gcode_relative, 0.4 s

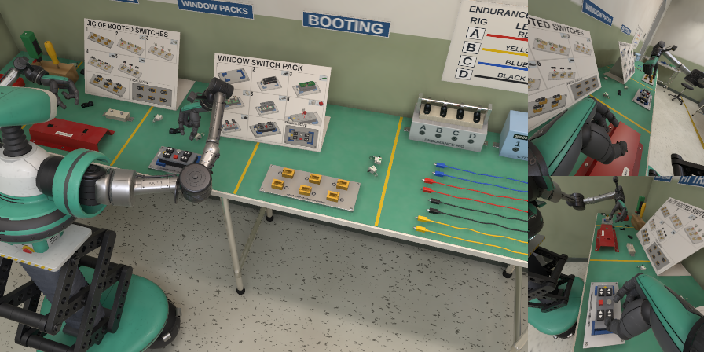R 449 -333 145, -46 11 -88, 39 92 -9, 17, tips 15 25 124, 15 70 125, 7 43 74, -10 40 66, -22 39 59. L 483 155 144, -58 -58 -57, -70 71 -1, 17, tips 15 -24 124, 15 -69 125, 6 -43 74, -10 -40 66, -21 -39 60. Base. Camera -636 -1041 1338, 61 25 -75, 32 -95 -6

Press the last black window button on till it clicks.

T1 G91 G1 X12.0 Y2.3 Z1.2 A6.5 B9.9 C-9.9 S16.9
T2 G91 G1 X0.0 Y0.0 Z0.0 A0.0 B0.0 C0.0 S17.0
